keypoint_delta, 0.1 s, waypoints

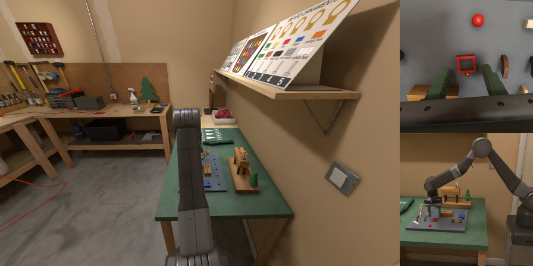R -27 630 753, 0 100 0, -17 0 99, 52. Base. Camera 693, 0 47 88, 100 0 0

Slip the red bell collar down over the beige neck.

R499520500501500500503500500 B500500500
